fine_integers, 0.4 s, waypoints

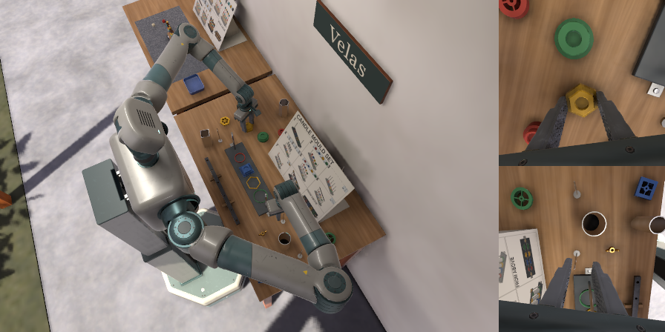R 409 -230 1029, 0 2 -100, -98 18 0, 34. L 508 322 871, 0 0 -100, -90 -44 -1, 50. Base. Camera 166 -588 2335, 15 43 -89, 90 -44 -6
40907,-23008,102900,-19979,24076,161,3384,50848,32165,87150,-26635,16583,-51,5010,0,0,0

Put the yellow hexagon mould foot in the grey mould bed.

41561,-37376,100310,-19071,24937,75,3384,50815,32091,87123,-26634,16579,-56,4037,-4,9,3
